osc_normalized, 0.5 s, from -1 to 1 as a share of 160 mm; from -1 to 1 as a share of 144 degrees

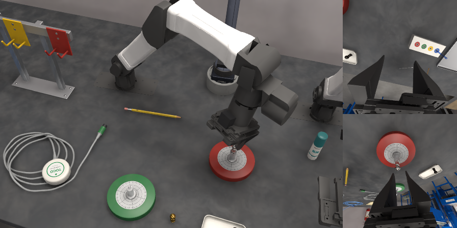R 287 64 98, 26 -21 -94, 66 75 1, 28. L 397 294 111, -3 -3 -100, 0 100 -3, 75. Camera 814 34 827, -62 -15 -77, -22 97 -2

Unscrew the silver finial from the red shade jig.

[-0.034, 0.027, -0.147, -0.005, 0.001, -0.029, 0.25, 0.000, 0.000, 0.000, 0.000, 0.000, 0.000, -1.00]
